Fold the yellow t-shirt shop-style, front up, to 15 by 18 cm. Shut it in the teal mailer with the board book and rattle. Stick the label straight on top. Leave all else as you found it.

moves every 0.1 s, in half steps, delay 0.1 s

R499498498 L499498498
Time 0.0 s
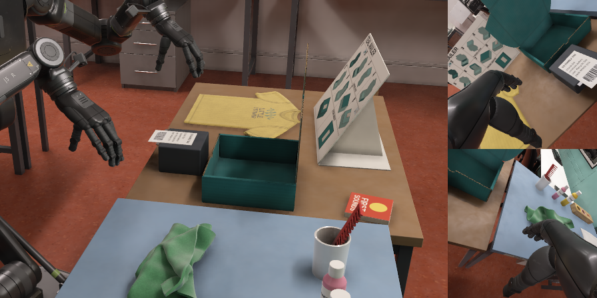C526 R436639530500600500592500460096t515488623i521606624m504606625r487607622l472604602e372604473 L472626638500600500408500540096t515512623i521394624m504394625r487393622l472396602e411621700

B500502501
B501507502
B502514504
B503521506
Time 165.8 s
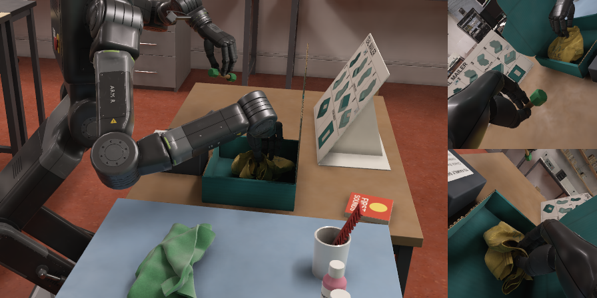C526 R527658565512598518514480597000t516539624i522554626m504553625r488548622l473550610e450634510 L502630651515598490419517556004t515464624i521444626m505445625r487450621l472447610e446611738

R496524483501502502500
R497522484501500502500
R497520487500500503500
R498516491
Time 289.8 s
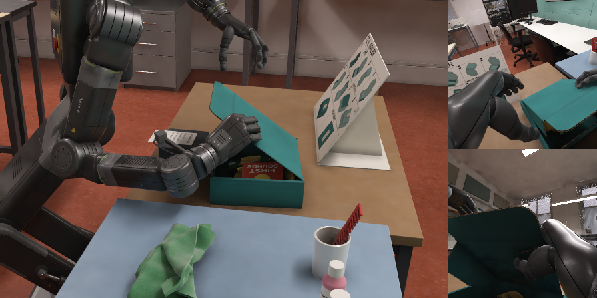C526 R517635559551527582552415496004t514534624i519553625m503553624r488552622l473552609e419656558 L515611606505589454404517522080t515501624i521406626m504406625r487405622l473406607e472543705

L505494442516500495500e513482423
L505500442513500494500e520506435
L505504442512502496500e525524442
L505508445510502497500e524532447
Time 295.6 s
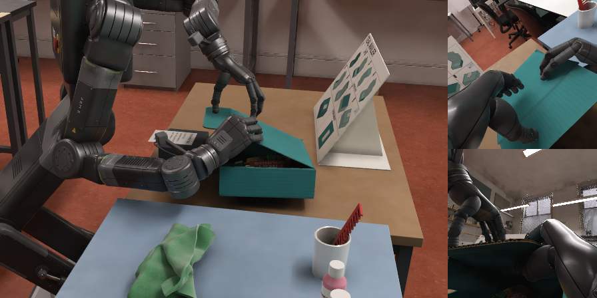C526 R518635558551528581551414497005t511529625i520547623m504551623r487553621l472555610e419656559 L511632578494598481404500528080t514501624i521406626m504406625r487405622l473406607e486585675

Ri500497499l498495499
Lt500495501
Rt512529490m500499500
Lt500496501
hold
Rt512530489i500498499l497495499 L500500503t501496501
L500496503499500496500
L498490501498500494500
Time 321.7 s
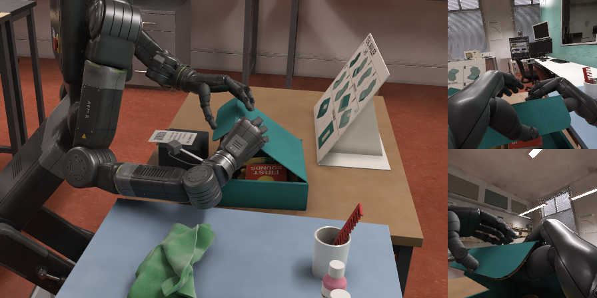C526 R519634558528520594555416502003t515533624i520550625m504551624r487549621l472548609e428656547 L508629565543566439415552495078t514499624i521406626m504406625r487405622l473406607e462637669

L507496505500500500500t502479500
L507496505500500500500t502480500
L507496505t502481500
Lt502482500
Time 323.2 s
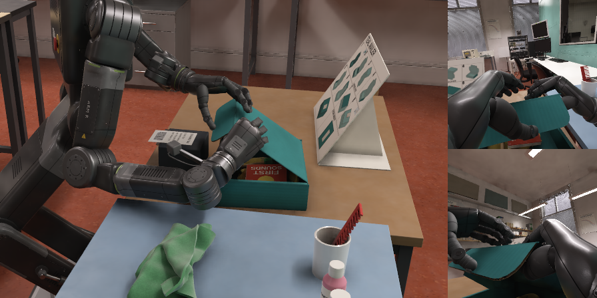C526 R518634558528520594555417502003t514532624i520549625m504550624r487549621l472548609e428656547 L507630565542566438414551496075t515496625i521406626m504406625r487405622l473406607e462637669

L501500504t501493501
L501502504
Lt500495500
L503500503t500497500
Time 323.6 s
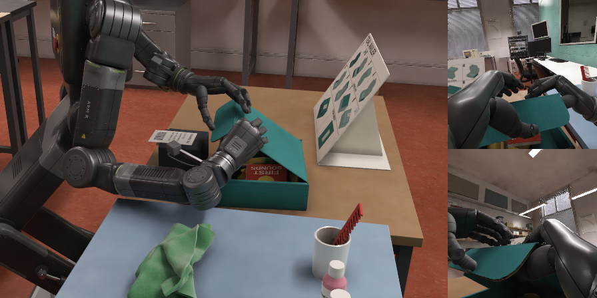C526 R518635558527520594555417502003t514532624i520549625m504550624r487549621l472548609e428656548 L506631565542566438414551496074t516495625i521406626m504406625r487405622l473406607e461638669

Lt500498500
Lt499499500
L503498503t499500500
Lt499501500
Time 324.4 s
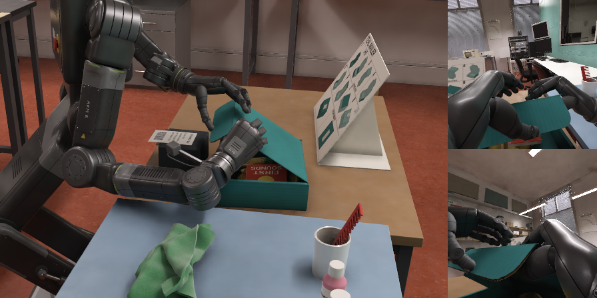C526 R518635558527521594555417502003t514531624i520548625m504550623r487549621l472548609e428656548 L506631565542566438414551496077t516498624i521406626m504406625r487405622l473406607e461638669

Lt498501500
Lt498501500
Rt500514496i499488494m500498499r501497499 Lt497502500
Rt500501500i500499500m500499500r500499500
R500500500t500499500i501501500m500501500r500501500l500501500
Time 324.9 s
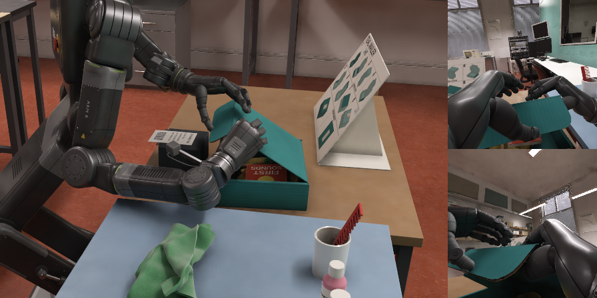C526 R518635558527521594555417502004t513529625i517548624m504549623r487549622l472548609e428656548 L506631565542566438414551496079t516500624i521406626m504406625r487405622l473406607e461638669

R500500500497498503500i503502501m500502500r500502500l499502500
R500500500t501500500i501502500m500503500r500503500 Lt497501500
R499500498t500499499i500507501m500504500r500503500l500504500
R499500498498498501500t501495499i500514500m500511501r500507499l500511501
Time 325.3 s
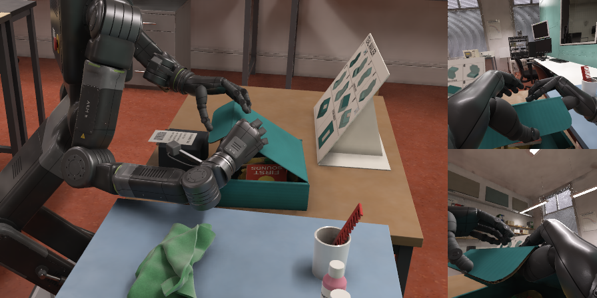C526 R518635557526522594556417504008t514527625i520549625m504552623r487551622l471550609e428656547 L506631565542566438414551496081t515502624i521406626m504406625r487405622l473406607e461638669

R499500498t501490499i500526498m500517502r500517500l500519501
R500500497t501485499i501527497m500515501r500523500l501520501 Lt497499500
R500500497497500500500t502481498i501522499m500516501r500523500l502519500
Rt502478497i501517501m500517500r500522500l499522499
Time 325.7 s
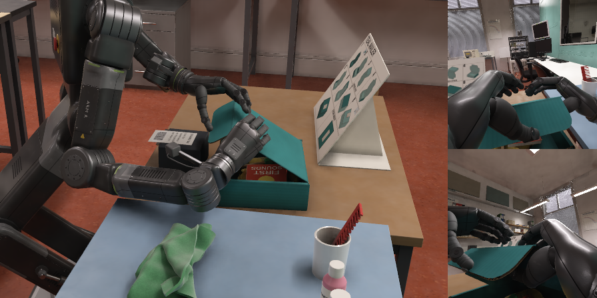C526 R517636556526523594556418505043t514513624i520574624m504568625r487570622l471570610e428656546 L506631565542566438414551496080t515501624i521406626m504406625r487405622l473406607e461638669

R500500500497498503500t502476497i500515502m500519501r501516500l500519498
R499500498t501475496i500514501m500522500r500519500l501517496 Lt498499500
R500500497t501480496i500517500m500522500r500515499l502513495
R502500499497500500500t500482492i500518497m500521498r500519498l501515493
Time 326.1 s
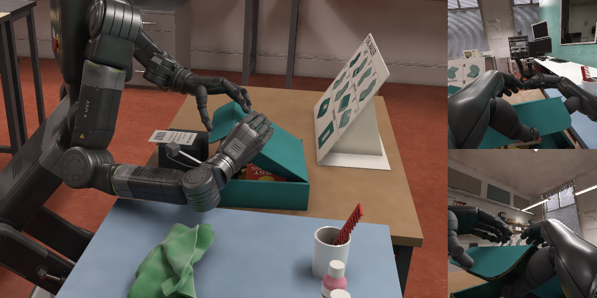C526 R517636556524525594557418506095t516483621i521594626m504592626r487594622l472593608e428655545 L506631565542566438414551496080t514501624i521406626m504406625r487405622l473406607e461638669

R502500499t499493495i500518493m500519494r500517495l499516491
R500500500498498501500t498493494i500514493m500514494r500515495l500512493
R499500498t498498496i500511493r500510495 Lt499499500
Rt497499497i500508495l500505496
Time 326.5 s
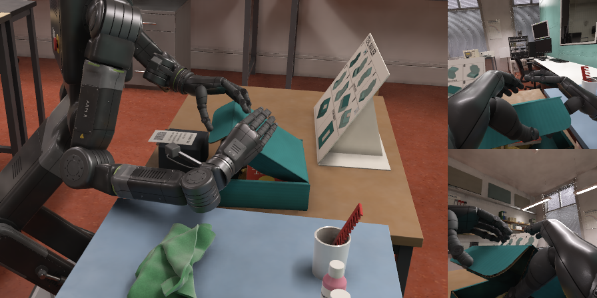C526 R517637555524526594557418508096t516471614i521612622m504615620r487614617l472610599e428655544 L506631565542566438414551496080t514501624i521406626m504406625r487405622l473406607e461638669

R500498497497500500500t498500498i500506496l499504497
Rt499502500
R502500499498498501500t500501500
R502500499498498501500t500500499
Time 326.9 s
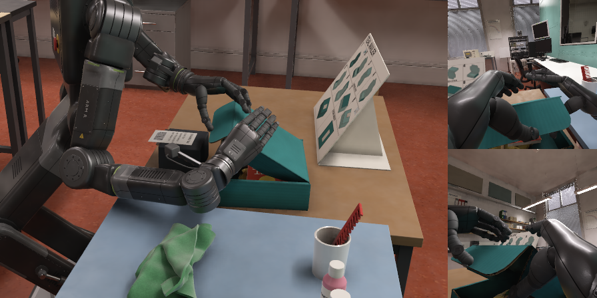C526 R517637554524527593557419509096t514470611i521615620m504617619r487617615l472614595e428655543 L506631565542566438414551496079t515500624i521406626m504406625r487405622l473406607e461638669

R500500497t500498499
R500500497498500501500t501501502
Rt501503504
R500498500498498501500
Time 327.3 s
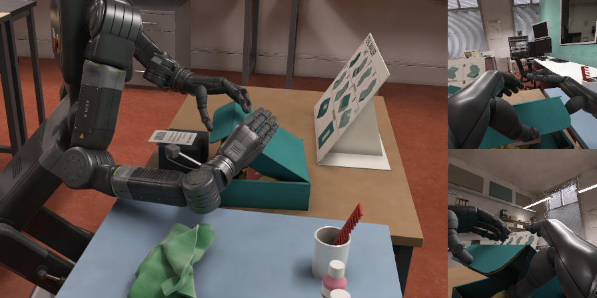C526 R517637553523528593558419510096t514469611i521615620m504617619r487617615l472614595e428654542 L506631565542566438414551496079t515500624i521406626m504406625r487405622l473406607e461638669

R499500498 Lt500500499
R500500497t500502501
R500500497497500500500t500503502
R502498499t502504503 Lt499500500
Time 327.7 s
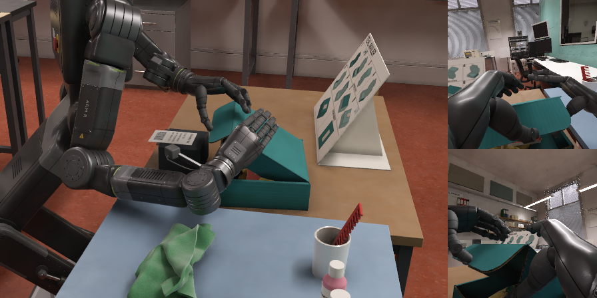C526 R516637552522528593558419511096t515473614i521615620m504617619r487617615l472614595e428654541 L506631565542566438414551496080t515501624i521406626m504406625r487405622l473406607e461638670

R502498499498500501500t501503502
R502498499498498501500 Lt499500501
Rt499501500
R500498500
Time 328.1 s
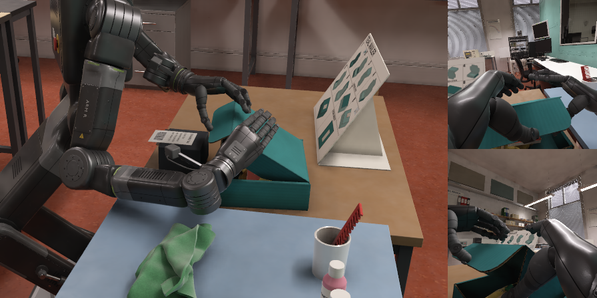C526 R516637551521530593558420513096t516477617i521615620m504617619r487617615l472614595e428654540 L506631565542566438414551496080t515501624i521406626m504406625r487405622l473406607e461638670

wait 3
Lt500499500
hold
R503500503
hold
Lt499498500
hold
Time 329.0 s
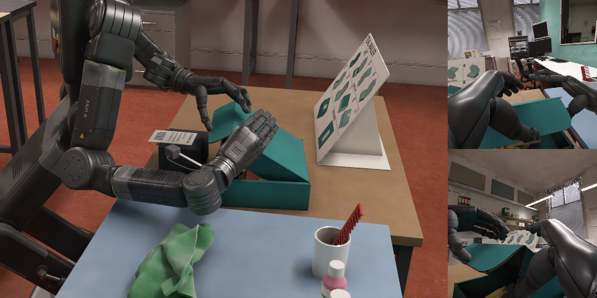C526 R516637551521530593558420513096t515477617i521615620m504617619r487617615l472614595e429653539 L506631565542566438414551496080t515501624i521406626m504406625r487405622l473406607e461638670

hold
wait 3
R499500496
R498502488
R498504478498500501500
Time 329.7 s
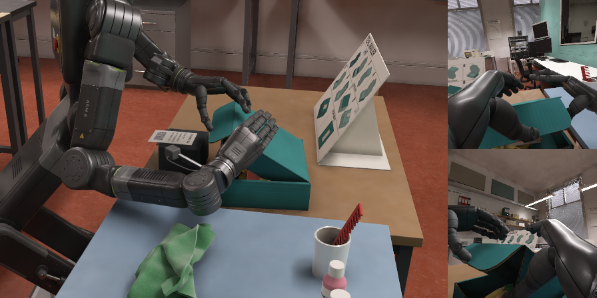C526 R516638550521530593558420513096t515477617i521615620m504617619r487617615l472614595e429653539 L506631565542566438414551496080t515501624i521406626m504406625r487405622l473406607e461638670

R499502470497500500500
R498500463494498499500
R499496460492496499500
R500492459487494497500
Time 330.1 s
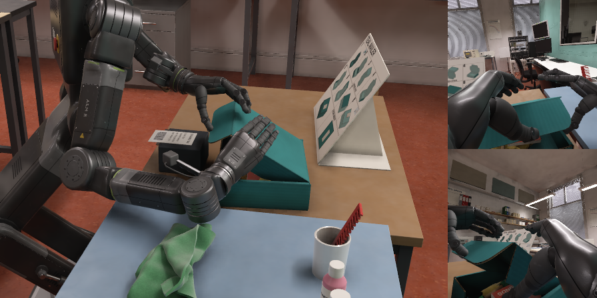C526 R515638542520533592558420516096t515477617i521615620m504617619r487617615l472614595e431651534 L506631565542566438414551496079t515500624i521406626m504406625r487405622l473406607e461638669

R504488463486494496500
R508486478483492495500
R511482491481490495500
R516478497479490496500e521476460 Lt499499501
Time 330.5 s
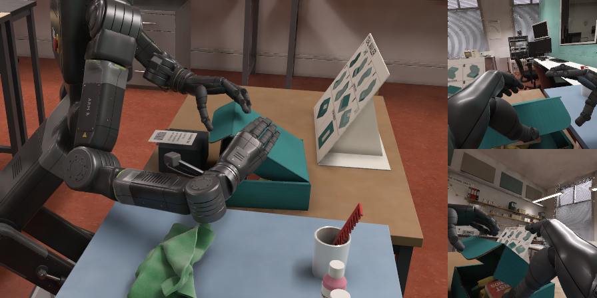C526 R516636537517541590554420526096t515477617i521616620m504617619r487617615l472614595e434648528 L506631565542566438414551496079t515500624i521406626m504406625r487405622l473406607e461638670

R518474501479490494500 Le504494499
R521472501479490494500
R523472500478490495500
R523476500478490495500
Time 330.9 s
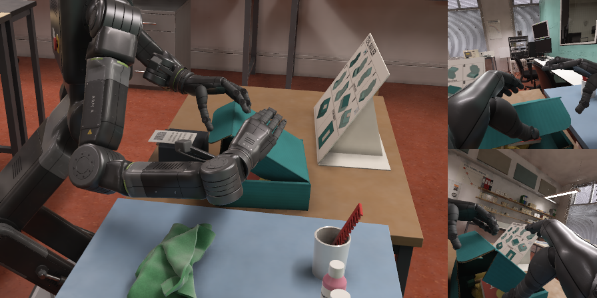C526 R520632536512554584548423542096t515477617i521616620m504617619r487618615l472614595e439644521 L506631565542566438414551496079t515501625i521406626m504406625r487405622l473406607e461637670

R524478501481490495500 Lt500499500
R526484500481490495500 Lt500499499
R527490501478490495500
R528494506478490495500
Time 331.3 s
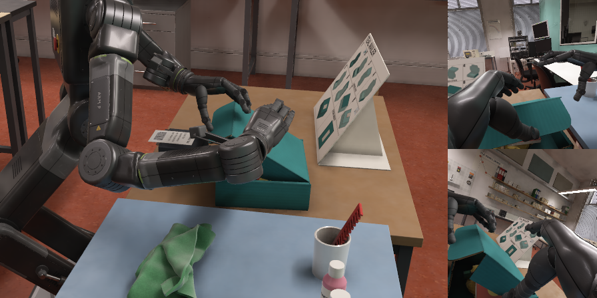C526 R524629535508565576542429556096t515477617i521616620m504617619r487618615l472614595e446638514 L506631565542566438414551496080t515501625i521406626m504406625r487405622l473406607e461637670

R532494511479492494500
R535496515479492494500
R538496518479490494500
R538496521478490495500
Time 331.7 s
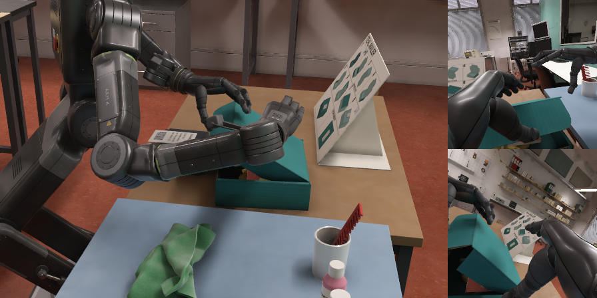C526 R532629537506577564533438571096t515477617i521616620m504617619r487618615l472614595e456632509 L506631565542566438414551496080t515501624i521406626m504406625r487405622l473406607e461637670

R540496524478490495500
R540496527478490495500
R538496525479492494500e537468486
R536496525479492494500
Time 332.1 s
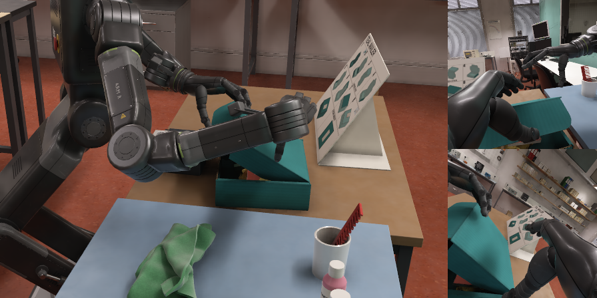C526 R539629541505585553526448581096t515477617i521616620m504617619r487618615l472614595e462627507 L506631565542566438414551496080t515501624i521406626m504406625r487405622l473406607e461637670

R534498524481492495500
R532500523482492494500 Lt499499501
R532504523485492494500
R532508523486492496500
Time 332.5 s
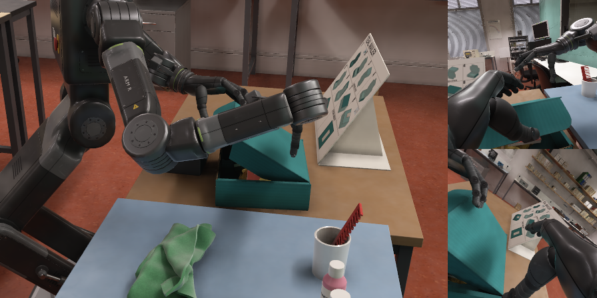C526 R547629545506591540518459589096t515477617i521616620m504617619r487618615l472614595e471620505 L506631565542566438414551496080t515501625i521406626m504406625r487405622l473406607e461637670

R533514522486494496500
R533520522486494496500 Lt499498500
R532524523486494496500
R530528522485494497500 Lt498498500
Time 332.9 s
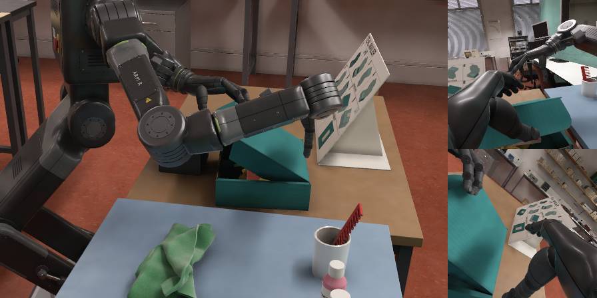C526 R554634549506595531513468594096t515477617i521616620m504617619r487618615l472614595e478617507 L506631565542566438414551496080t515501625i521406626m504406625r487405622l473406607e461637670

R529532523485494494500
R526532523485494494500
R522534524486494496500
R515532522486494496500
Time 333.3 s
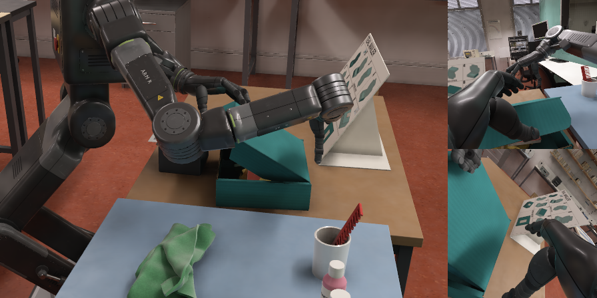C526 R559640553508597522508477597096t515477617i521616620m504617619r487618615l472614595e483617509 L506631565542566438414551496080t515501625i521406626m504406625r487405622l473406607e461637670

R511534520486494496500
R506534521489494496500
R503532520493496498500 Lt499499500
R501532517496498498500 Lt499499499
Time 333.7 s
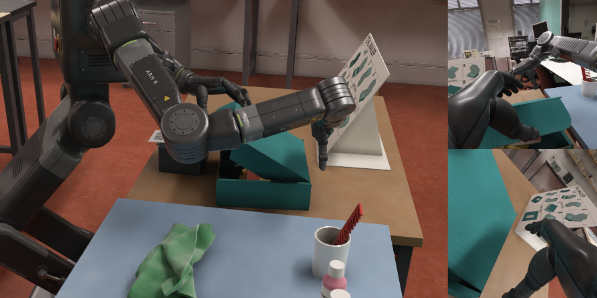C526 R561648557509599515503485599096t515477617i521616620m504617619r487618615l472614595e486618512 L506631565542566438414551496080t515501625i521406626m504406625r487405622l473406607e461637670

R500534516496498498500
R498538514
R498538514497500500500 Lt498499500
R496538514497498500500
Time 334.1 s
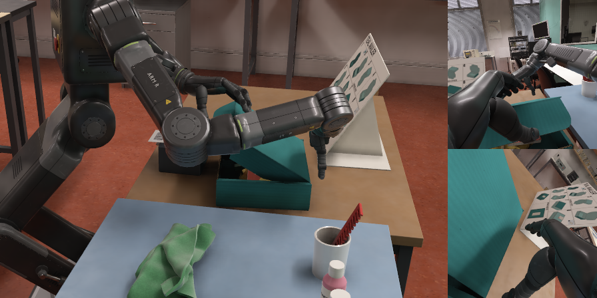C526 R561655559510599512502487599096t515477617i521616619m504617619r487618615l472614595e486621514 L506631565542566438414551496079t515501624i521406626m504406625r487405622l473406607e461637670

R496534514496498498500
R496528511
R496518508
R498510504
